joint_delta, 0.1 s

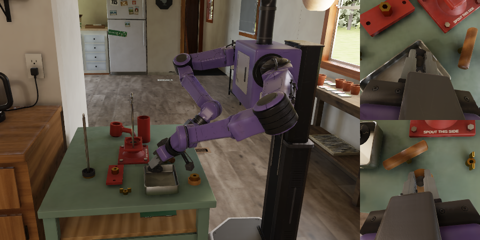R joints 81 15 58 122 -133 -95 141, 386 31 55, 68 20 -71, 29 -96 0, 18. L joints 70 75 77 120 -122 -24 27, 483 205 63, 52 -48 -71, -68 -74 0, 18. Torso joints 730. Base. Camera 453 1287 616, -5 -94 -33, -100 5 2

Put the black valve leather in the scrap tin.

R500500500501500499501482 L466476492458450545502482 B500500500
